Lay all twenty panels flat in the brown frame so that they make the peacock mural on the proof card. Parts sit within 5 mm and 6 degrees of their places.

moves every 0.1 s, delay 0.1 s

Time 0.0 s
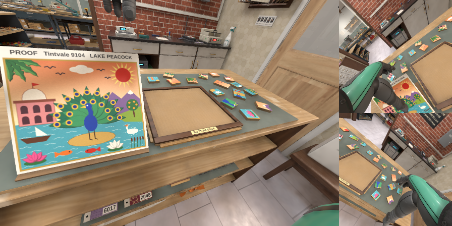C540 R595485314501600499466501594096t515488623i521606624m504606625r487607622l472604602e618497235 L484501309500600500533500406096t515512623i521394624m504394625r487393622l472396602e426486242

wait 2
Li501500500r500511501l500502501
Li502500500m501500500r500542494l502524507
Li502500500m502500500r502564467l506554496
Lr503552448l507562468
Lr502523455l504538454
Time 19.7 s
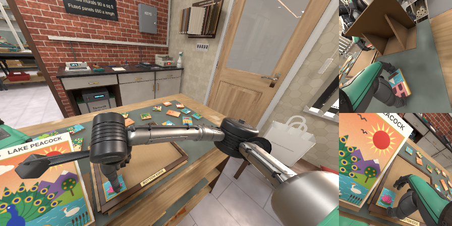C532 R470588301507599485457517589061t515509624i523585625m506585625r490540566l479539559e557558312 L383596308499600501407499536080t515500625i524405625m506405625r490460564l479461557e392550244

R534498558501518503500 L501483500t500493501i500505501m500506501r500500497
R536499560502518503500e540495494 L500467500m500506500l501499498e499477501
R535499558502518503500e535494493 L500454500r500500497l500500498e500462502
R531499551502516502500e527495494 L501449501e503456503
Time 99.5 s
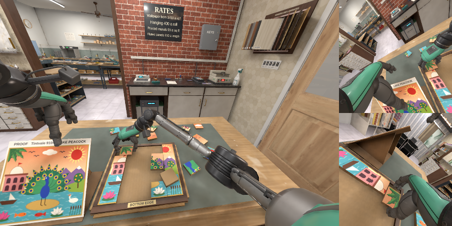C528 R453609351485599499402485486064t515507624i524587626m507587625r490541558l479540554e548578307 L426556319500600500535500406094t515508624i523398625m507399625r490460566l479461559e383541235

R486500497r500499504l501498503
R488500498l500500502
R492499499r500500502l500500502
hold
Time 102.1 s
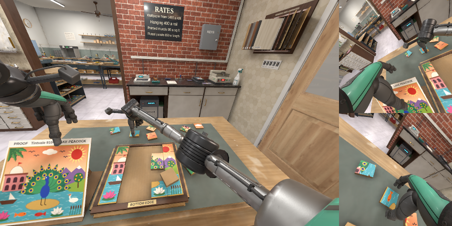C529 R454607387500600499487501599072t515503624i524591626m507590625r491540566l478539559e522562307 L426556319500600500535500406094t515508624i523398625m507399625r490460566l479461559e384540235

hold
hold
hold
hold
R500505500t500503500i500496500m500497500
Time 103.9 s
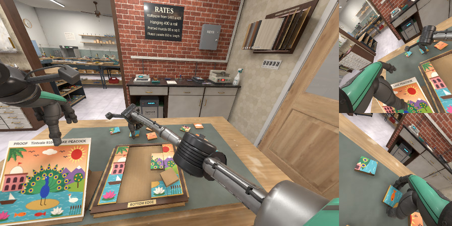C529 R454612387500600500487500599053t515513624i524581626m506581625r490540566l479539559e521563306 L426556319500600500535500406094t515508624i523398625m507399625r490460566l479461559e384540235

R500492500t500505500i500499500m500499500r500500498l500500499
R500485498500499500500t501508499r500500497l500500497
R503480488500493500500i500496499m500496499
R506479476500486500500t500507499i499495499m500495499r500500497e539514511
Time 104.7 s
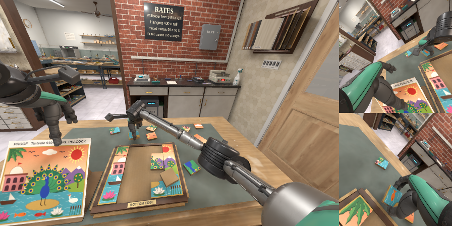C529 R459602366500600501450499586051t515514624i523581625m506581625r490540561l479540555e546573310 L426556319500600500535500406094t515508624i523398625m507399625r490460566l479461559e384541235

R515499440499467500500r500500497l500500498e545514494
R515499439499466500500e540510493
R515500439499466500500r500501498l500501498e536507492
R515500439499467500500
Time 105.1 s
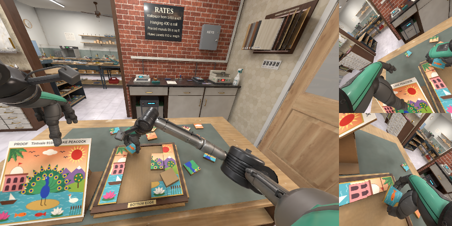C528 R464602344500600501419500558051t515514624i524581625m506581625r490540558l479540553e560577308 L426556319500600500535500406094t515508624i523398625m507399625r490460566l479461559e384541235

R515500440498467500500
R514501440498466500500r499501499l500500499
R513502443499468500500
R512503449499472500500
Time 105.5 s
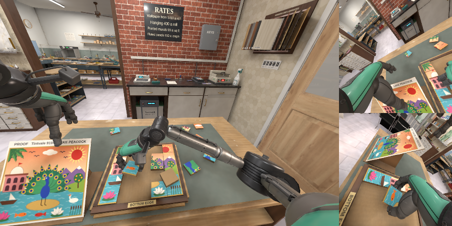C528 R471603316500600501400500509051t515514624i524581625m506581625r490541557l478541552e574580303 L426556319500600500535500406094t515508624i523398625m507399625r490460566l479461559e384541235

R510506462499479500500r500502499
R506509478499488500500
R502508490499494500500
R500504497
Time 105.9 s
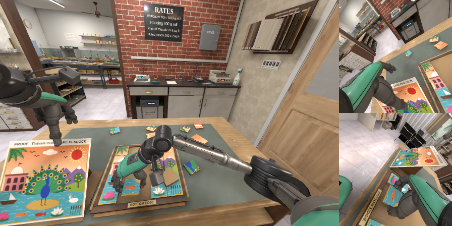C528 R474606305500600501401500488051t515514624i524581625m506581625r490543556l478541551e577581301 L426556319500600500535500406094t515508624i523398625m507399625r490460566l479461559e384541235

hold
hold
hold
R501502499500500499500
R501505498
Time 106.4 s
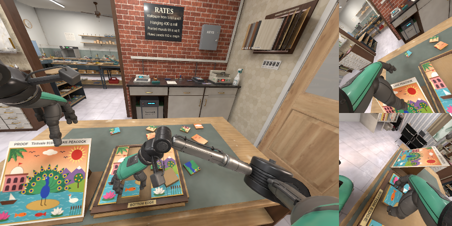C528 R474606305501600500401501487051t515514624i524581625m506581625r490543556l478541551e577581301 L426556319500600500535500406094t515508624i523398625m507399625r490460566l479461559e384541235

R501507499
R500508499
R500508499
R500507498
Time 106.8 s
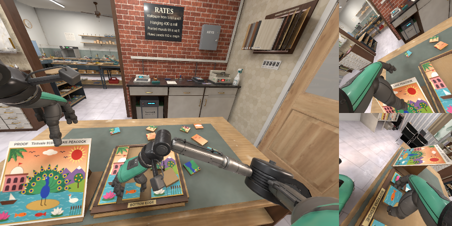C528 R474609304501600500401501487051t515514624i524581625m506581625r490543556l478541551e577582301 L426556319500600500535500406094t515508624i523398625m507399625r490460566l479461559e384541235

R501504499
R501502499
hold
hold
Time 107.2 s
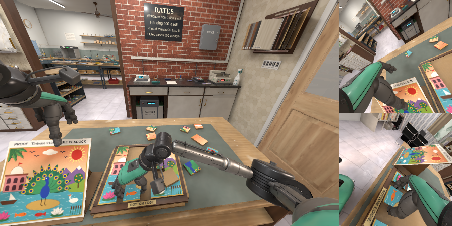C528 R474611304501600500401501487052t515514624i524581625m506581625r490543556l478541551e578583300 L426556319500600500535500406094t515508624i523398625m507399625r490460566l479461559e384541235

R500500499t501506500i500497500m500497500
R500499499t500502500i500499500m500499500
R501499499500500501500t500499500i500501500m500501500
R502498499500500503500t500499500i500501500m500501500
R503496501499500508500t500498500i500502500m500502500
R502495503499500512500t500498500i500503500m500503500
R499497502499500511500t500494500i500506500m500506500r500499501l500499501
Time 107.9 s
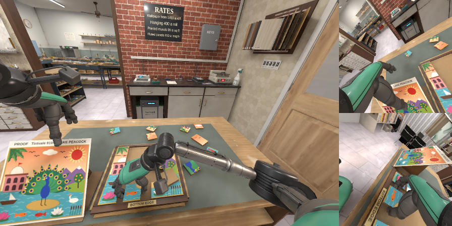C528 R475610304493600499401493487055t514512624i524583625m506583625r490543556l478541551e583583297 L426556319500600500535500406094t515508624i523398625m507399625r490460566l479461559e384541235

R495498500499500507500t501494500i500504500m500504500r500500503l500499504
R489499498r500499504l500499503
R484500497r500497505l501499506
R486500497r500498506
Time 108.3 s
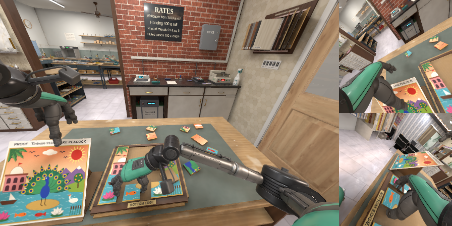C528 R472609304484599498402484487066t515506624i524587625m506587625r490542559l478540554e583584296 L426556319500600500535500406094t515508624i523398625m507399625r490460566l479461559e383541235

R491499498l501499504
hold
R499499500r500500502
Rl500500501
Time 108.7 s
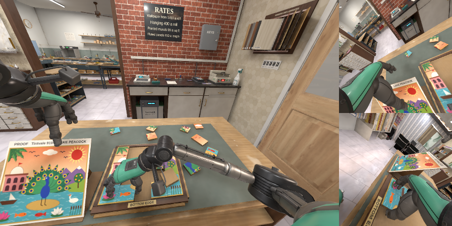C528 R468609303484599498402484487066t515506624i524587625m506587625r490540565l479539559e579585297 L426556319500600500535500406094t515508624i523398625m507399625r490460566l479461559e384541235

hold
hold
R502499500
R504496500
R503490500
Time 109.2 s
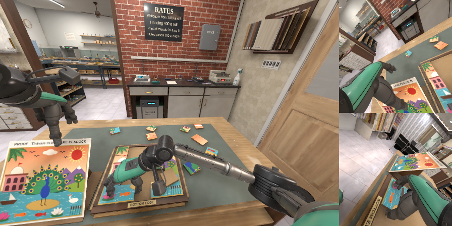C528 R468608304484599498402484487066t515506624i524587625m506587625r490540566l478539560e580585297 L426556319500600500535500406094t515508624i523398625m507399625r490460566l479461559e384541235

R501485500
R500483500
R500484500
R500490500
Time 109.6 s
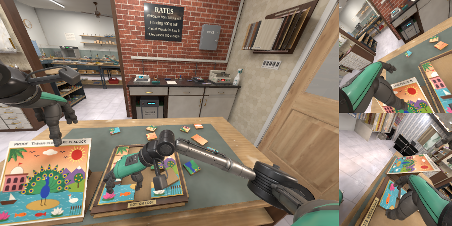C528 R469603304484599498402484487066t515506624i524587625m506587625r490540566l478539560e579584299 L426556319500600500535500406094t515508624i523398625m507399625r490460566l479461559e384541235

hold
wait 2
B501497495
B503488482
B505475464
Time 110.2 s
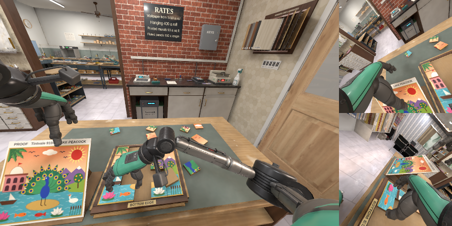C528 R469601304485599499402484487066t515506624i524587625m506587625r490540566l478539560e581583300 L426556319500600500535500406094t515508624i523398625m507399625r490460566l479461559e386541238

B507464449
B508459441
B507460442
B506467451
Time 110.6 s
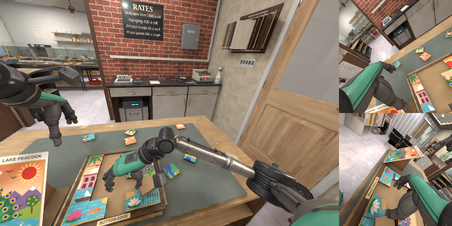C529 R469601303484599498402484487066t515506624i524587625m506587625r490540566l478539560e582583298 L426556319500600500535500406094t515508624i523398625m507399625r490460566l479461559e385541238

B504478468
B502492487
hold
hold
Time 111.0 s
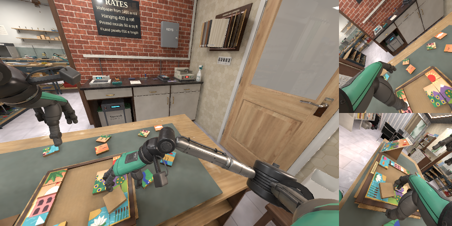C529 R468601304484599498402484487066t515506624i524587625m506587625r490540566l478539560e577583299 L426556319499600500535500406094t515508624i523398625m507399625r490460566l479461559e382540235

hold
hold
hold
hold
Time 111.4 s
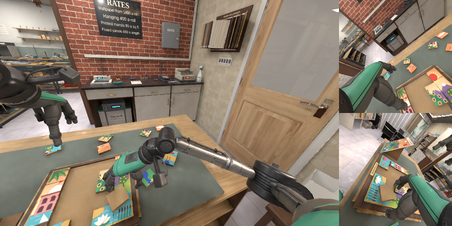C528 R469601304484599498402484487066t515506624i524587625m506587625r490540566l478539560e579583299 L426556319500600500535500406094t515508624i523398625m507399625r490460566l479461559e384541235

hold
hold
hold
L501500501500501500500t500499500m500501500
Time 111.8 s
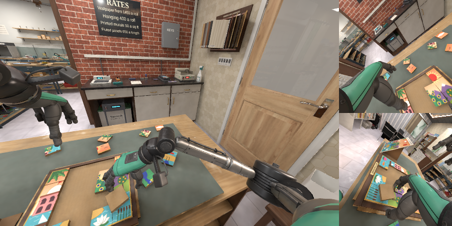C528 R469601304484599498402484487066t515506624i524587625m506587625r490540566l478539560e579583299 L426556319500600500535500406094t515508624i523398625m507399625r490460566l479461559e384541235

L500504504500504500500t500493500i500506500m500506500
L499511509500509500500i500511500
L498521517500518500500t500494500m500506500
L497530525500526500500t500495500i501503499m500506500
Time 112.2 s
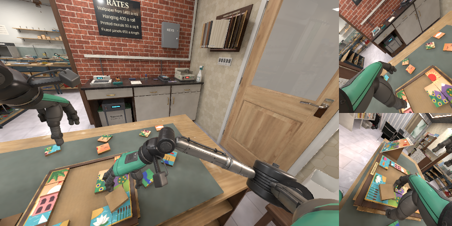C528 R469601304484599498402484487066t515506624i524587625m506587625r490540566l478539560e579583299 L426558321500600500529500404083t515502624i523405626m507403625r490460566l479461559e383542235

L496538532500532500500t500494500i500499500m500503500
L496543536500536499500t500489500i500502500m500505500r500499498l500499498
L496545538501538499500t500499500i500501500m500501500r499500500l501500500
L496545538501538500500r500500501l500500501
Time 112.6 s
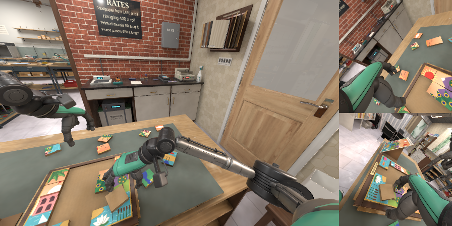C528 R469601304484599498402484487066t515506624i524587625m506587625r490540566l478539560e579583299 L424576336500600498478498402069t515493624i523409625m507409625r490460565l479461558e387552240

L496545537501537500500
L497545535501536500500
L498542531501531500500
L498540525501525500500
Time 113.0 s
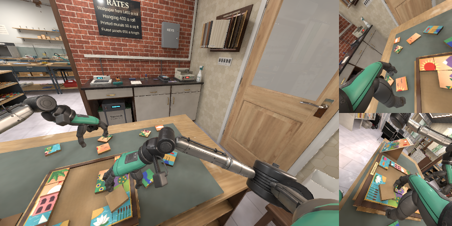C528 R469601304484599498402484487066t515506624i524587625m506587625r490540566l478539560e579583299 L423592349500600499436499423072t515497624i524409625m507409625r490460566l478461560e396557251

L499532515501516500500
L500523506501508500500
L499512501
L499504500
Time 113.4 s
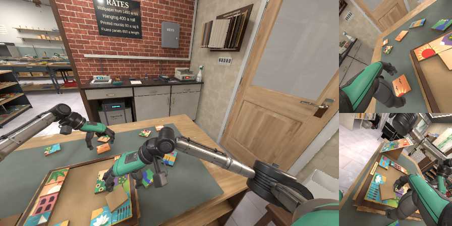C529 R469601304484599498402484487066t515506624i524587625m506587625r490540566l478539560e579583299 L423607357500600500418500442072t515497624i524409625m507409625r490460566l478461560e410559263

hold
L501500500
Lt500498500i500502500m500501500
L500504500t500497500
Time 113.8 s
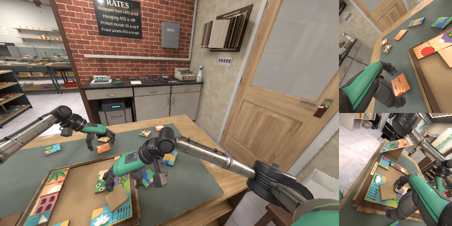C528 R469601304484599498402484487066t515506624i524587625m506587625r490540566l478539560e579583299 L423607357500600500419500442072t515497624i524409625m507409625r490460566l478461560e410560263

L500509500t500492500i500504500m500504500r500500498l501500498
L501510500t500498500r500500499l501500500
L501508500
L500504500r500500501l500500501
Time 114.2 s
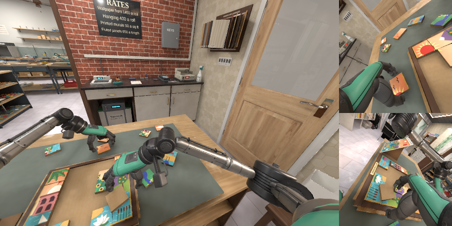C528 R469601304484599498402484487066t515506624i524587625m506587625r490540566l478539560e579583299 L423610357500600500419500442064t515491624i524413625m507412625r490460565l479461559e410561263

hold
hold
L499501500t500495500i500505500m500504500
L499501501501499499500t500490500i500510500m500510500
Lt500489500i500511500m500512500
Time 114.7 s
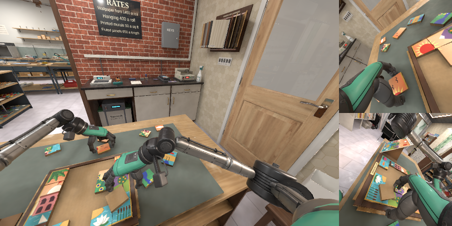C528 R469601304484599498402484487066t515506624i524587625m506587625r490540566l478539560e579583299 L423611357500600500419500442061t515491624i524416625m507414625r490460566l479461560e411561263

L499499500t500496500i500502500m500502500r500500499l500500499
L500493500t500492500i500502500m500499500r500500497l500500497
L500486499500499500500l501500497
L501477497500491501500t500491500i499504500m499503500r500500497e481494488
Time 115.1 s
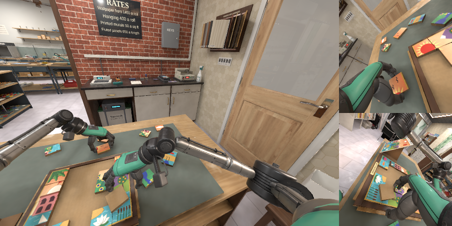C528 R469601304484599498402484487066t515506624i524587625m506587625r490540566l478539560e579583299 L423611357501600501419501441053t515487624i524420625m507419625r490460565l479461559e410561263

L503474494500480501500t501492499i499506499m499505499r500500497l501499497e470495478
L505479489500469500500e465497470
L507487487500461499500r500500497
L508494485500457499500i500505500m500503500r500500497l500500498e477502473
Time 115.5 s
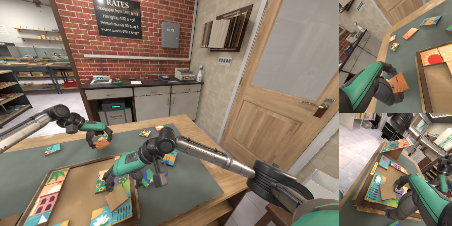C528 R469601304484599498402484487066t515506624i524587625m506587625r490540566l478539560e579583299 L424601354499600501443500417051t515486624i523420625m506420625r491460561l479460555e396559251

L509497486500455499500e487506482
L509498486500454500500
L509498486500453500500r499499498l500499498
L508498486500453500500
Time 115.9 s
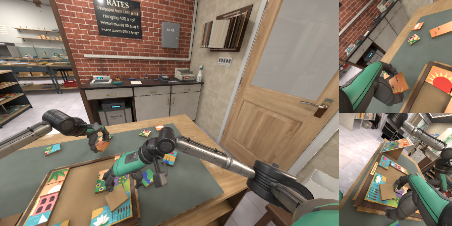C528 R469601304484599498402484487066t515506624i524587625m506587625r490540566l478539560e579583299 L426600349500600500497500400052t515486624i524420625m506419625r491460559l479460553e393561246

L508499486500453500500
L508499486499452500500r500498499l500499499e519500522
L508500486499452500500e523496526
L508499486499452501500e526498527
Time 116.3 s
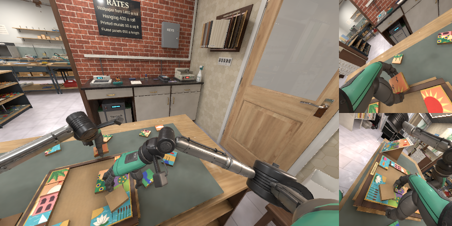C528 R469601304484599498402484487066t515506624i524587625m506587625r490540566l478539560e579583299 L430600342501600501568500427051t515486624i524420625m506419625r490458557l478459551e399561254

L508500485499453501500e530502526
L509500485498453500500e527489525
L509501485498453499500e523463526
L507503486499456500500e520455522
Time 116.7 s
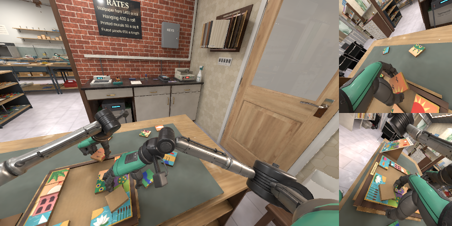C528 R469601304484599498402484487066t515506624i524587625m506587625r490540566l478539560e579583299 L433600336501600501599499486051t515486624i524420625m506419625r490458556l478458551e409556264

L504504488499461501500e520463517
L503508491499473500500e516479512
L502511495499486499500e510490507
L501508498499495499500e505496503
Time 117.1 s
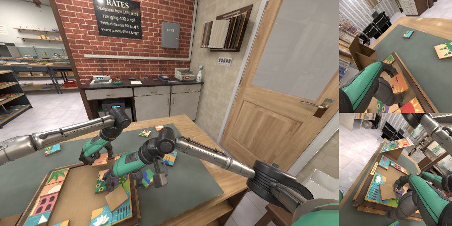C528 R469601304484599498402484487066t515506624i524587625m506587625r490540566l478539560e579583299 L435603332500600501595500531051t515486624i524420625m506419625r490458556l478458551e414546268

hold
hold
hold
L500502499500499500500
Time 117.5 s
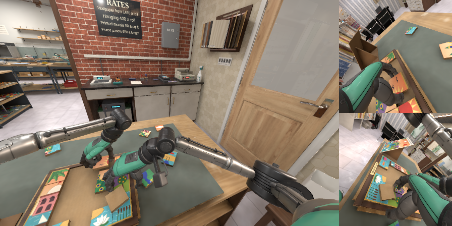C528 R469601304484599498402484487066t515506624i524587625m506587625r490540566l478539560e579583299 L435605331501600500593499536051t515486624i524420625m506419625r490458556l478458551e416545269

L500505498e501497501
L500507499e502496501
L501507500e503497502
L500508500
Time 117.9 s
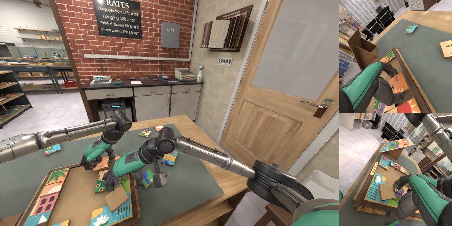C528 R469601304484599498402484487066t515506624i524587625m506587625r490540566l478539560e579583299 L435608331501600500593499536051t515486624i524420625m506419625r490458556l478458551e416544269

L499507501
L499504501
hold
L500501500
hold
